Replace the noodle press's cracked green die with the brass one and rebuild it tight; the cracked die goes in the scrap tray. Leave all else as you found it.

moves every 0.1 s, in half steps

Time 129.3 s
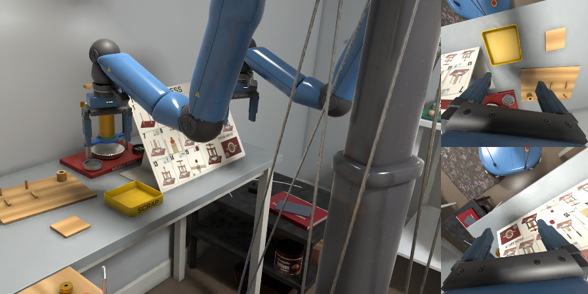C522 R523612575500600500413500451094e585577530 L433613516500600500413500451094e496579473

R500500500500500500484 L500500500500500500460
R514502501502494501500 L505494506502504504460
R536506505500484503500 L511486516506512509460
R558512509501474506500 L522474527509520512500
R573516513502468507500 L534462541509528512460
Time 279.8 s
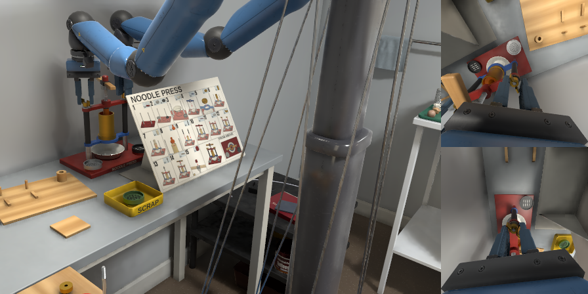C522 R428601596500600500589500454024e504551573 L404602567500600500404500473024e460560512

R502498499500602500500 L500498500500602500500
R502500499500602500500 L500498500500604500500
R502500499500604500500 L500498500500604500500
R503500501500604500500 L500498500500604500500
R503500501500604500500 L499498498500604500500
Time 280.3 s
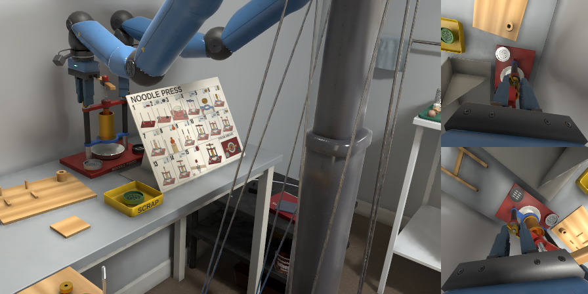C522 R428601596500600500511500401024e504551573 L404601567501600500424501566024e460559512

R502498499500604500500 L499498498500602500500
R501498497500602500500 L500498500501602502500
R501498497500602500500 L502498499501604502500
R501500497500604500500 L502500499500604500500
R499500498500604500500 L500500500500602500500
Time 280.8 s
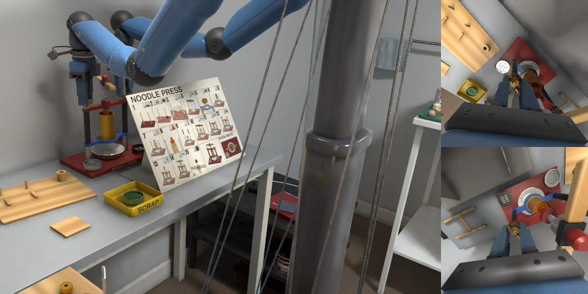C522 R428602596500600500417500445024e504551573 L404601567500600500523500597024e460560512

R500496500498592501500 L500496500500592500500
R500482500498542501500 L500482500500544500500
R500470500500492500500 L500470500500494500500
R500476500500482500500 L500478500500482500500
hold
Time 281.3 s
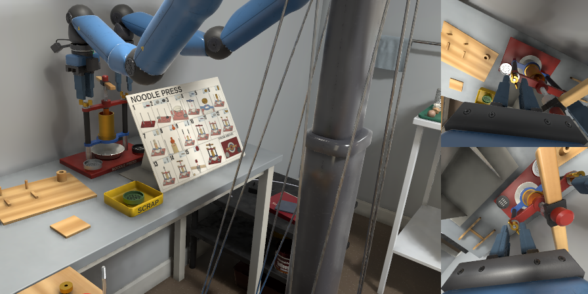C522 R428597596500600500407500464024e504551573 L404597567500600500544500590024e459559513

hold
hold
R500500500500454500500 L500500500500454500500
R500500500500408500500 L502500499500406500500
R502500499500392500500 L502500499500392500500
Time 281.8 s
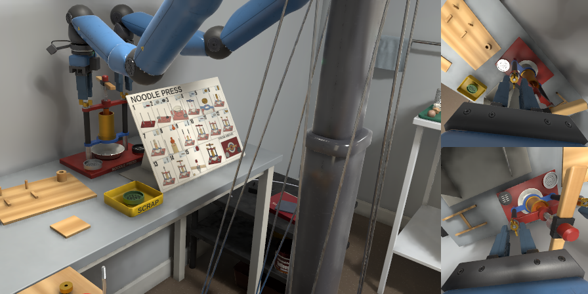C522 R428597596500600500425500434024e504551574 L404597567500600500510500600024e459559513

R502498499500392500500 L500500500500392500500
R500498500500392500500 L500498500500390500500
R500500500500390500500 L500498500500390500500
R500500500500390500500 L500500500500392500500
R500500500500390500500 L502500499500392500500
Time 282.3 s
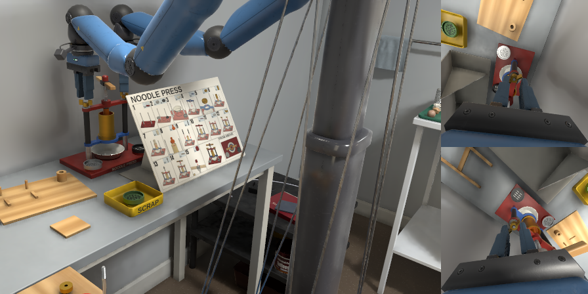C522 R428597596500600500529499404024e503550574 L404597567500600500413500550024e459559513

R500498500500392500500 L502500499500392500500
R502498499500392500500 L500498500500390500500
R502498499501392502500 L500498500500390500500
R500500500501390502500 L500500500500392500500
R500500500500390500500 L502500499500392500500
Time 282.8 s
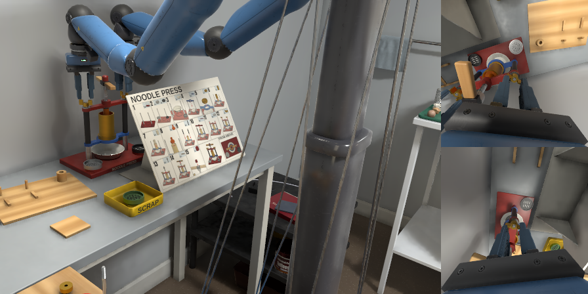C522 R428597596500600500597500477024e504551573 L404597567500600500413500450024e459559512

R500500500500392500500 L502500499500390500500
R502500499500392500500 L500498500500390500500
R502502499500402500500 L500502500500402500500
R500516500500454500500 L500516500500454500500
R500528500500514500500 L502528499500514500500
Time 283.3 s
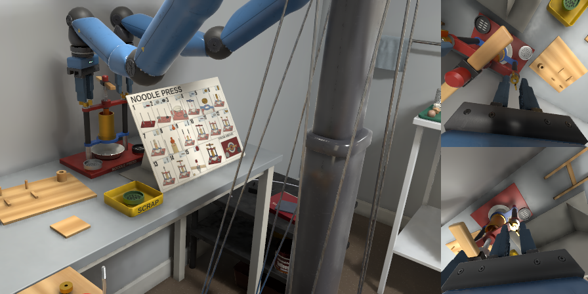C522 R428600596500600500589500546024e504551573 L404600567500600500467500406024e459559512

R500522500500564500500 L502522499500564500500
R500508500500596500500 L500506500500596500500
R500500500500608500500 L500498500500608500500
R500498500500608500500 L500498500500608500500
R502498499500608500500 L500498500500610500500
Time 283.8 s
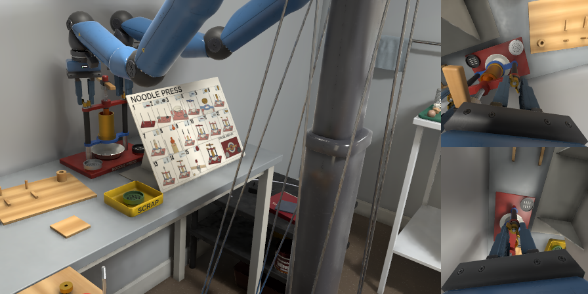C522 R428602596500600500594500467024e504551573 L404602567500600500409500460024e460560512

R502498499500608500500 L500498500500610500500
R502498499500610500500 L500498500500608500500
R502498499500610500500 L500498500500608500500
R502498499500608500500 L500498500500610500500
R502498499500610500500 L500498500500610500500
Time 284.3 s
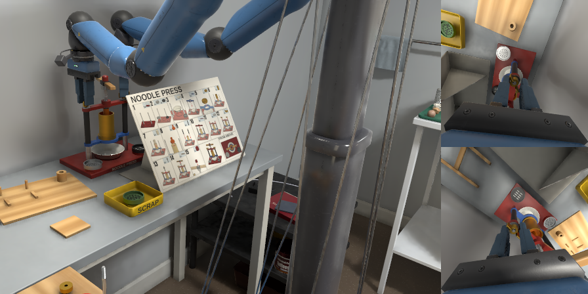C522 R428602596500600500519500402024e504551573 L404602567501600500419501559024e460559512

R502500499499610498500 L499498498500608500500
R502500499499608498500 L499498498503608501500
R502500499500608500500 L500498500503610501500
R501498497500610500500 L500500500500610500500
R499498498500610500500 L500500500500608500500
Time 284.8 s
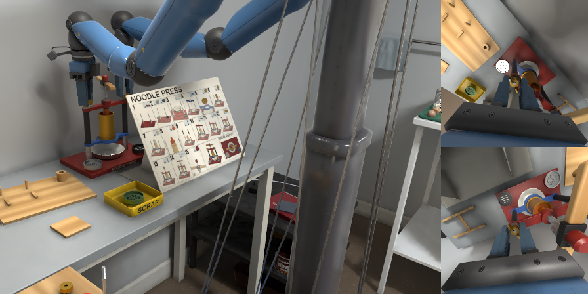C522 R428602596500600500418500443024e504551573 L404602567501600500521500598024e460559512

R500496500500598500500 L500496500500598500500
R500482500500546500500 L500482500500548500500
R500470500500486500500 L500470500500486500500
R500478500500436500500 L502478499500436500500
R500492500500404500500 L502492499500404500500
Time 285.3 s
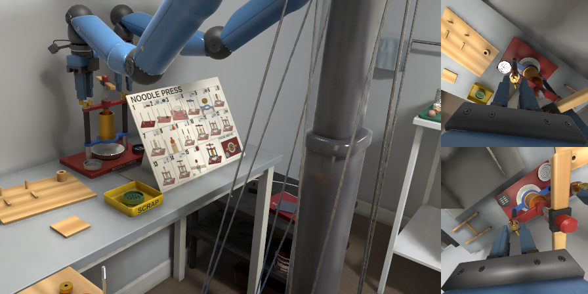C522 R428597596500600500418500442024e504551573 L404597567501600500520500598024e459559513

R502498499500394500500 L502500499500394500500
R502500499500392500500 L500502500500392500500
R500502500500390500500 L500500500500390500500
R500500500500392500500 L500500500500392500500
R500498500500392500500 L502500499500392500500
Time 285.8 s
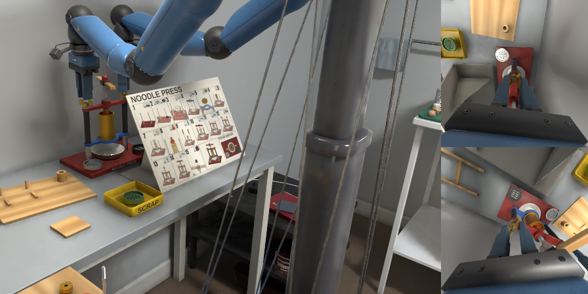C522 R428597596500600500509500400024e504551573 L404597567500600501426500567024e459559512

R502498499500390500500 L502500499500390500500
R502500499500390500500 L500498500500392500500
R500500500500392500500 L500498500500392500500
R500500500500392500500 L500500500499390498500
R500498500500390500500 L500500500499390498500
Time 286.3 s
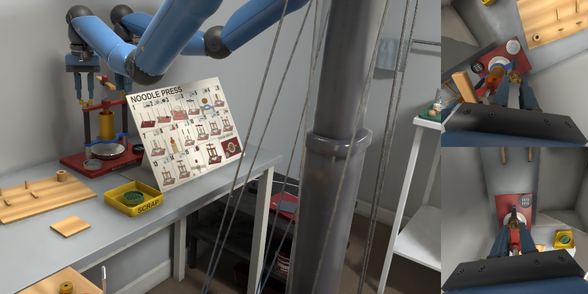C522 R428597596500600500591500458024e504551574 L404597567500600500405500469024e459559512

R500498500500392500500 L500498500500392500500
R500498500500392500500 L502500499500392500500
R502500499501390502500 L502500499500392500500
R502502499501402502500 L500502500500402500500
R500516500500454500500 L500516500500454500500
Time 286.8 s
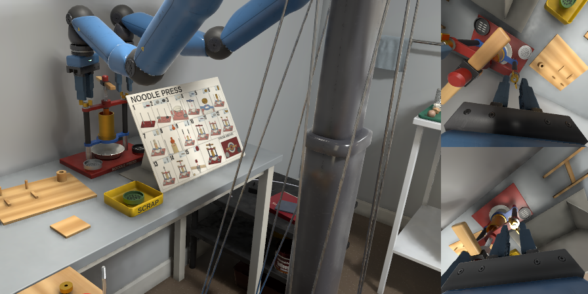C522 R428598596500600500587500549024e504551573 L404598567500600500469500405024e459559512

R500530500500514500500 L502528499500514500500
R500522500500564500500 L502522499500564500500
R500506500500596500500 L500506500500594500500
R500498500500608500500 L500498500500606500500
R500498500500610500500 L500498500500610500500
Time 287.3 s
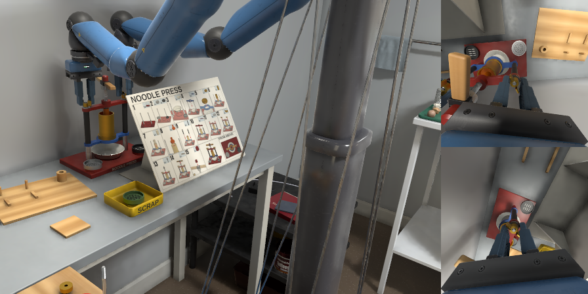C522 R428602596500600500597500477024e504551573 L404602567500600500413500450024e460560512

R500498500500610500500 L500498500500610500500
R500498500500608500500 L500498500500610500500
R503498501500608500500 L500498500500610500500
R503498501502610499500 L500498500500608500500
R502500499502610499500 L500498500501608502500
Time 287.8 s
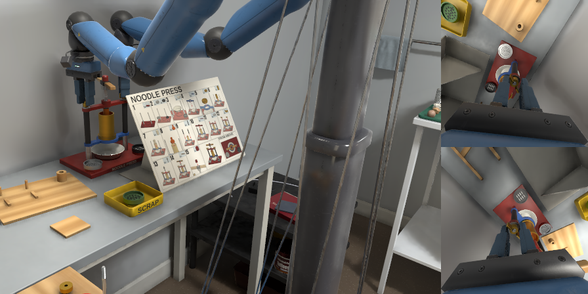C522 R428602596500600500528500404024e504551573 L404602567500600500413500550024e460559512

R502500499500608500500 L500498500501608502500
R502500499498608501500 L500498500500610500500
R502500499500610500500 L500498500500610500500
R502498499499610498500 L499498498500610500500
R501498497500608500500 L499500498500608500500
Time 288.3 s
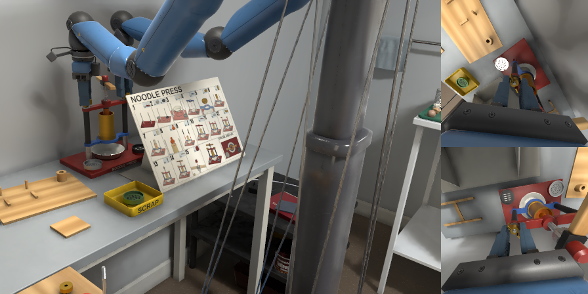C522 R428602596500600500431500427024e504551573 L404602567500600500500500600024e460559512

R499498498500608500500 L500500500500608500500
R499496498500598500500 L500496500500598500500
R500484500500546500500 L500482500500546500500
R499470498500494500500 L500470500500494500500
R502476499500484500500 L502478499500484500500
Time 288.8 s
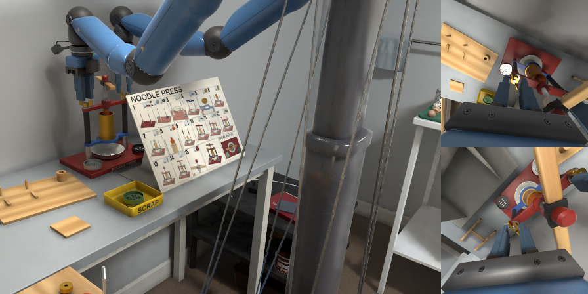C522 R428598596500600500406500465024e504551573 L404598567500600500545500589024e459559513

L502492499500492500500
R502500499500498500500 L502500499
hold
R500500500
hold
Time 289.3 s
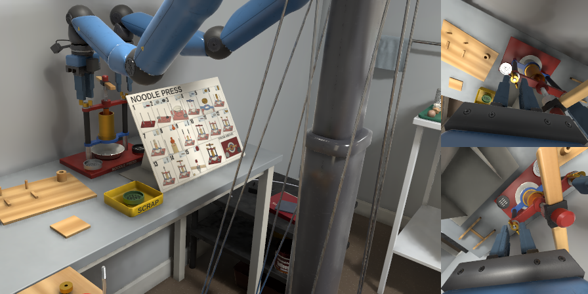C522 R428597596500600500407500464024e504551573 L404597567500600500543500590024e459559513

R500500500500474500500 L500500500500476500500
R500500500500430500500 L500500500500432500500
R500498500498402501500 L502498499500402500500
R500498500498394501500 L502498499500392500500
R502498499500390500500 L500500500500390500500
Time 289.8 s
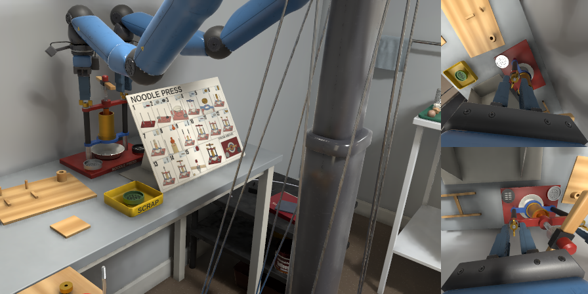C522 R428597596500600499458499409024e504551574 L404597567500600500469500595024e459559513

R502500499500390500500 L500500500500390500500
R500500500500392500500 L500498500500390500500
R500500500500392500500 L500498500500392500500
R500498500500390500500 L500500500500392500500
R502498499500390500500 L502500499500390500500
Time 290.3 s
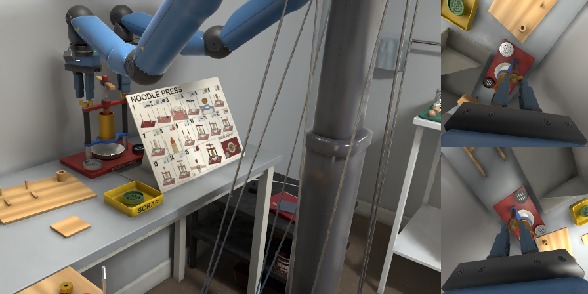C522 R428597596500600499549499413024e503550574 L404597567500600500405500531024e459559512

R502500499501392502500 L502500499500390500500
R500500500501392502500 L500498500500392500500
R500500500500390500500 L500498500500392500500
R500498500500390500500 L500500500500390500500
R500498500500392500500 L500500500500390500500
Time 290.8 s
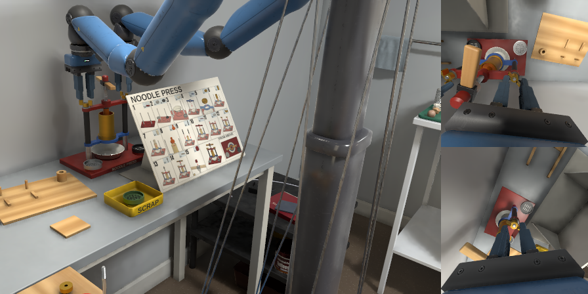C522 R428597596500600500600500509024e504551573 L404597567500600500433500425024e459559512

R502500499500392500500 L502500499500392500500
R502510499500424500500 L502508499500426500500
R500524500500484500500 L502524499500486500500
R500526500500542500500 L500526500500542500500
R500514500500584500500 L500514500500582500500
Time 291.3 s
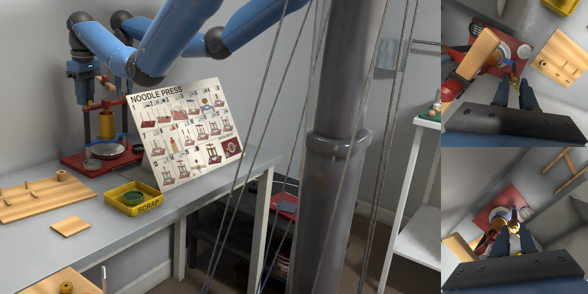C522 R428602596500600500596500528024e504551573 L404602567500600500449500414024e460560512

R500502500500604500500 L500502500500602500500
R500500500500608500500 L500500500500608500500
R500500500500608500500 L500500500500610500500
R500500500500610500500 L500500500500610500500
R503498501502610499500 L500498500500608500500
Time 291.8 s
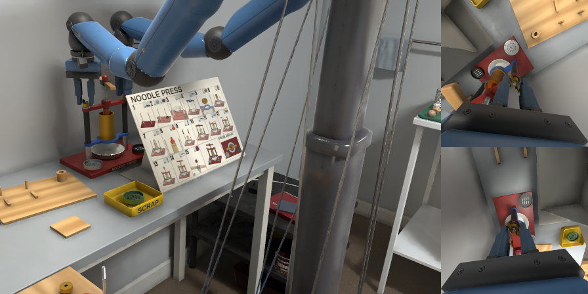C522 R428602596500600500573500431024e504551573 L404602567500600500400500500024e460560512

R503498501502608499500 L500498500500608500500
R502500499500608500500 L500498500500610500500
R502500499500610500500 L500498500500610500500
R502500499500610500500 L500498500500608500500
R502498499500608500500 L500498500501608502500
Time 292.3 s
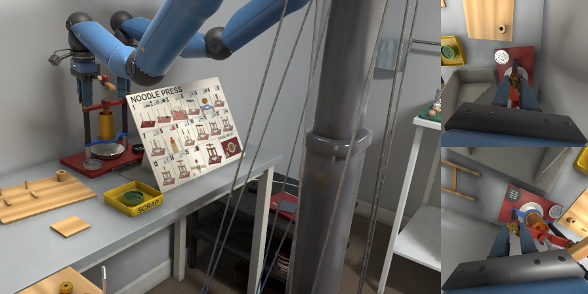C522 R428602596500600500487500401024e504551573 L404602567501600500441501581024e460559512

R502498499500608500500 L500498500501610502500
R500498500500610500500 L500498500500610500500
R499500498500610500500 L500498500500608500500
R499500498500610500500 L500498500500610500500
R501490497498574501500 L500490500500576500500
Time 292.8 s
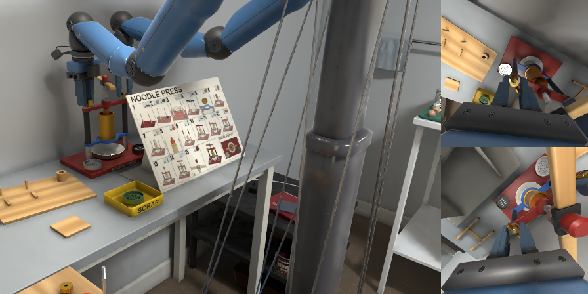C522 R428602596500600500405500468024e504551573 L404602567500600499547500588024e460559512

R501474497498514501500 L500474500500516500500
R500472500500458500500 L500472500500458500500
R500486500500418500500 L502486499500418500500
R500496500500398500500 L502498499500396500500
R501500502500392500500 L502502499500392500500
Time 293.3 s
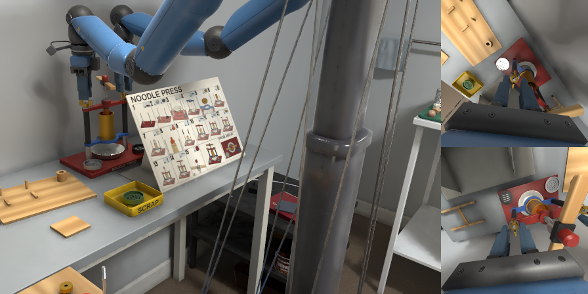C522 R428598596500600500440500420024e504551573 L404597567500600500489500599024e459559513

R500500500500390500500 L500500500500390500500
R502500499500392500500 L500500500500390500500
R502498499500392500500 L500500500500392500500
R502498499500390500500 L502500499500392500500
R500500500500390500500 L502498499500390500500
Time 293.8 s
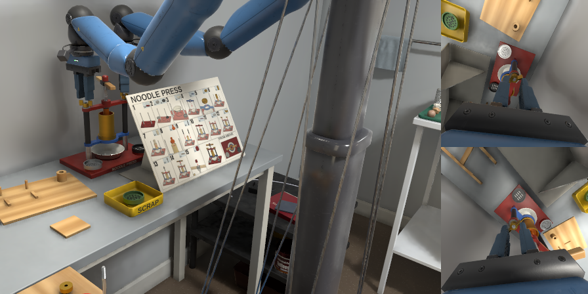C522 R428598596500600500539500408024e504551573 L404598567500600500409500541024e459559512

R500500500500392500500 L500498500500390500500
R500498500500390500500 L500500500500392500500
R500498500500390500500 L500500500500392500500
R500500500500392500500 L502500499500392500500
R500500500500392500500 L502498499500392500500
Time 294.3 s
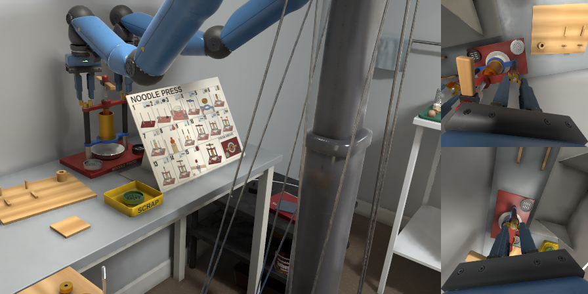C522 R428598596501600500597499477024e503550573 L404598567500600500413500450024e459559512

R502498499500390500500 L500498500500390500500
R502498499500390500500 L500500500500390500500
R500510500500426500500 L500510500500424500500
R500526500500486500500 L500524500500486500500
R500526500500542500500 L500526500500542500500
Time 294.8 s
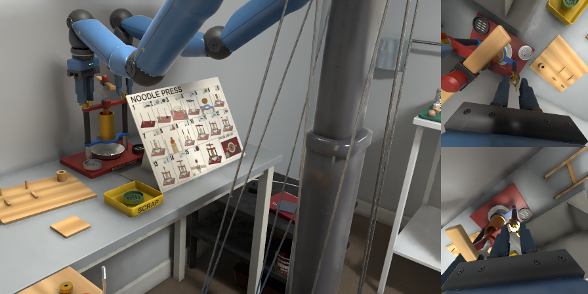C522 R428601596501600500591499542024e504551573 L404601567500600500462500407024e460559512

R502514499500582500500 L500514500500582500500
R500502500501602502500 L502502499500602500500
R500500500501608502500 L502498499500608500500
R500500500500610500500 L500498500500610500500
R502500499500610500500 L500498500500610500500
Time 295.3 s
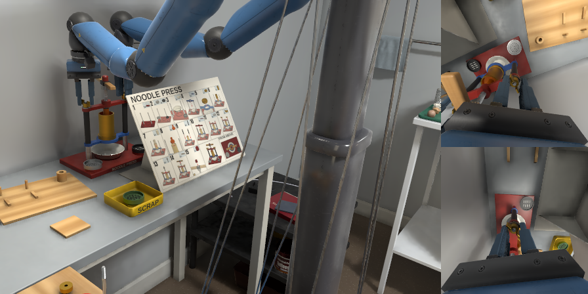C522 R428602596500600500585500448024e504551573 L404602567500600500402500479024e460560512

R502500499500610500500 L500498500500610500500
R502498499500610500500 L500498500500610500500
R502498499500608500500 L500498500500608500500
R502498499500608500500 L500498500500608500500
R502500499500610500500 L500498500500610500500
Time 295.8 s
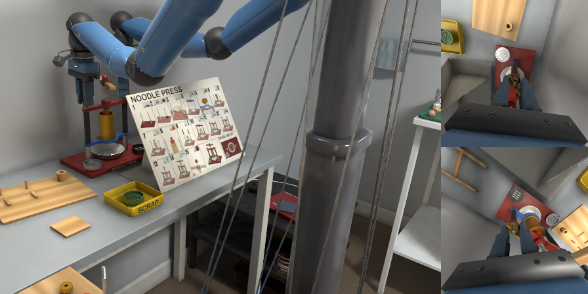C522 R428602596500600500509500400024e504551573 L404602567500600500426500567024e460560512

R502500499500610500500 L500498500500610500500
R502500499500610500500 L500498500500610500500
R502498499500608500500 L500498500501608502500
R500498500500608500500 L500498500503608501500
R500498500500610500500 L500500500500610500500
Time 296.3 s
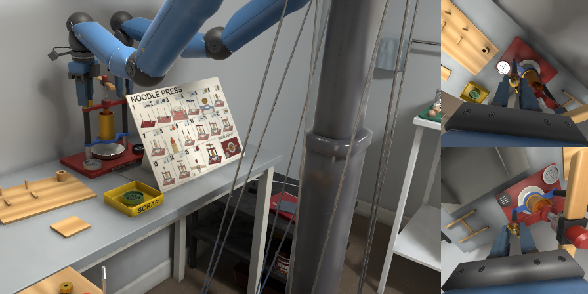C522 R428602596500600500418500442024e504551573 L404602567500600500520500598024e460560512

R499490498498576501500 L500490500500576500500
R499474498498516501500 L500474500500516500500
R500472500501484502500 L500472500500484500500
R502486499500486500500 L502486499500486500500
hold
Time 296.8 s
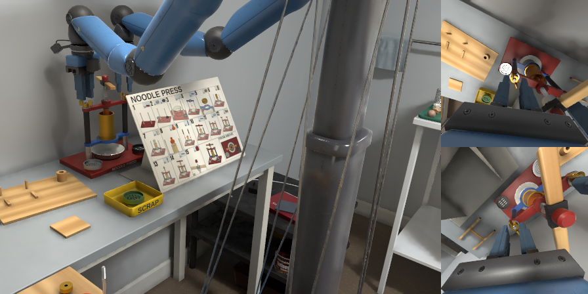C522 R428598596500600499407500464024e504551573 L404597567500600500543500590024e459559513

hold
hold
R500500500500454500500 L500500500500454500500
R500498500500408500500 L500500500500408500500
R500498500500392500500 L500500500500392500500
R500500500501390502500 L500500500500390500500
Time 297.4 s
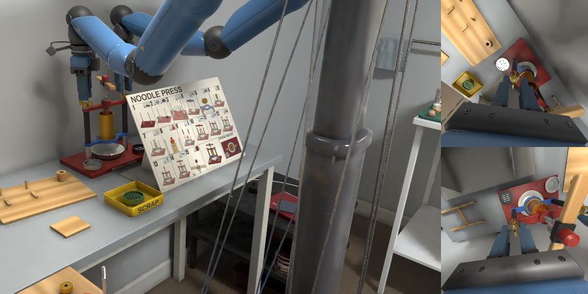C522 R428598596500600499432500427024e504550574 L404598567500600500500500600024e459559512

R500500500501390502500 L502500499500390500500
R502500499500390500500 L502498499500392500500
R502498499500392500500 L500498500500392500500
R500498500500392500500 L500500500500390500500
R501500502500392500500 L500500500500390500500
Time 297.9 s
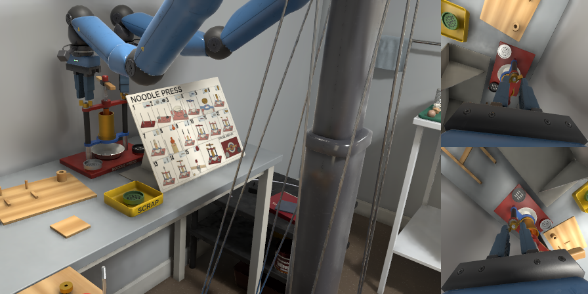C522 R428598596500600500529500404024e504551573 L404598567500600500413500550024e459559512

R500500500500390500500 L500500500500392500500
R502500499500390500500 L500498500500392500500
R502498499500392500500 L502498499500392500500
R500498500500392500500 L502498499500390500500
R500498500501390502500 L502500499500390500500
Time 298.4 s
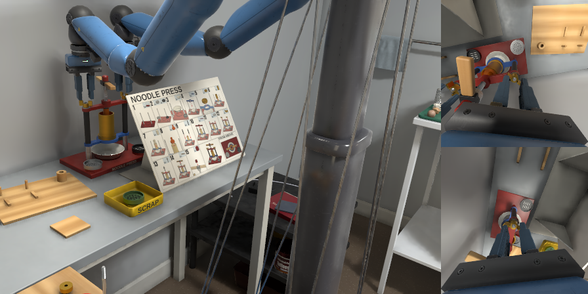C522 R428598596501600500597499477024e503550574 L404598567500600500413500450024e459559512

R500500500501390502500 L500500500500392500500
R500504500500402500500 L500502500500402500500
R500516500500454500500 L500516500500454500500
R500528500500514500500 L500530500500514500500
R502522499500566500500 L500522500500564500500
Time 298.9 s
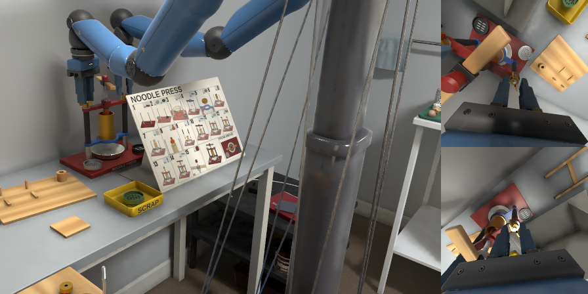C522 R428601596500600500590500543024e504551573 L404601567500600500463500407024e460560512

R502506499500596500500 L500506500500596500500
R500500500500606500500 L502498499502608499500
R500498500500608500500 L500498500502608499500
R500498500500610500500 L500498500500608500500
R502500499500610500500 L500498500500610500500
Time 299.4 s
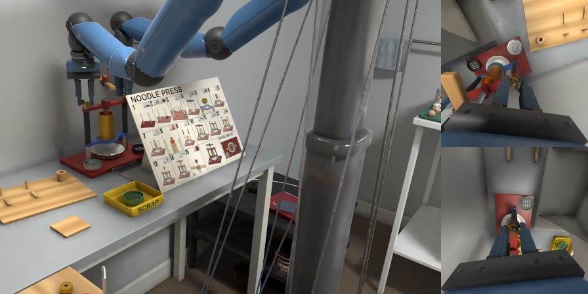C522 R428602596500600500585500448024e504551573 L404602567500600500402500479024e460560512

R502500499500610500500 L500498500500610500500
R503500501500610500500 L500498500501610502500
R503500501500610500500 L500498500501610502500
R502498499499610498500 L500498500500610500500
R502498499499608498500 L500498500500608500500
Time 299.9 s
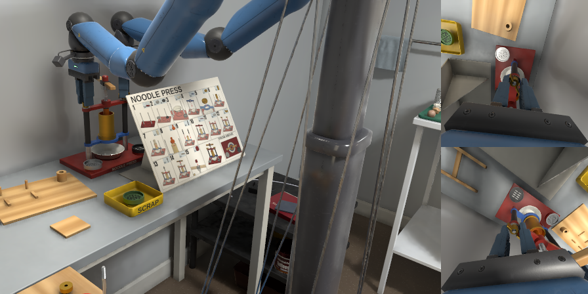C522 R428602596500600500497500400024e504551573 L404602567501600500434500575024e460560512

R500498500500608500500 L499500498500608500500
R501500497500610500500 L499500498500610500500
R501500497500610500500 L500498500501610502500
R501500497500608500500 L500498500501608502500
R499496498500598500500 L500496500500598500500
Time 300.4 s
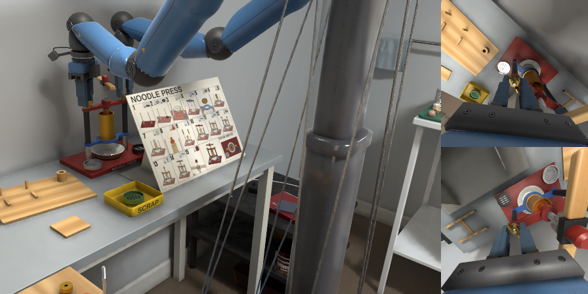C522 R428602596500600500412500452024e504551573 L404602567500600500531500595024e460560512

R499482498500546500500 L500482500500546500500
R500468500500486500500 L500470500500486500500
R500476500500436500500 L502478499500436500500
R502492499500404500500 L502492499500406500500
R502500499500394500500 L502500499500394500500
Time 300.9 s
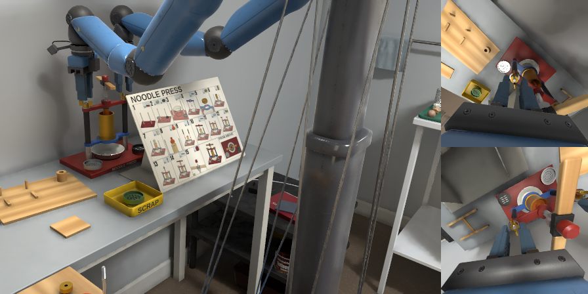C522 R428598596500600500418500442024e504551573 L404598567500600500520500598024e459559512

R500502500500392500500 L500500500500390500500
R501500502500390500500 L500500500500390500500
R501498502500390500500 L502500499500390500500
R500500500500392500500 L502500499500392500500
R500500500500392500500 L502500499500392500500
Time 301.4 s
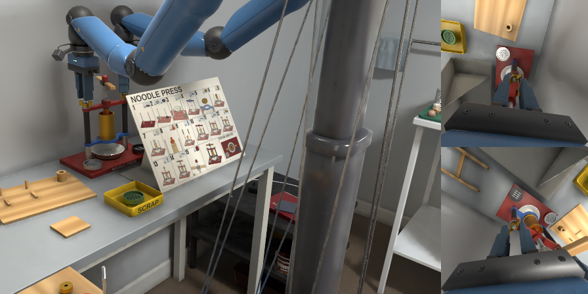C522 R428598596500600500519500402024e504551573 L404598567500600500419500559024e459559512

R502498499500390500500 L500500500500390500500
R502498499500390500500 L500500500500390500500
R500500500500392500500 L500498500500392500500
R500500500500392500500 L500498500500392500500
R500500500500392500500 L500500500500392500500
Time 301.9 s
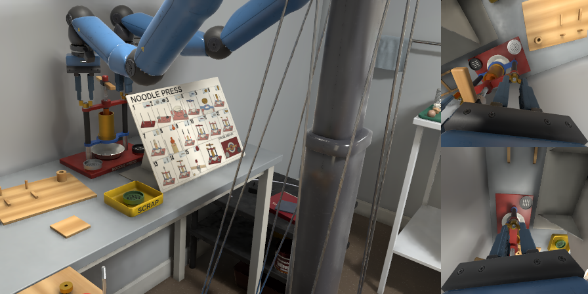C522 R428598596500600500594500467024e504551573 L404598567500600500409500459024e459559512

R500500500500390500500 L502500499500390500500
R500498500500390500500 L502498499500390500500
R502500499501402502500 L500502500500402500500
R502516499501454502500 L500516500500454500500
R500530500500514500500 L502528499500514500500
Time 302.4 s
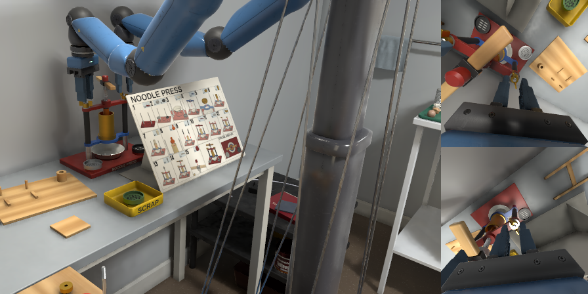C522 R428599596500600500587500549024e504551573 L404599567500600500470500405024e459559512

R500522500500560500500 L500522500500560500500
R500506500500584500500 L500508500500584500500
R500500500500594500500 L500498500502594499500
R500498500500596500500 L500498500502596499500
R502498499500596500500 L500498500501596502500
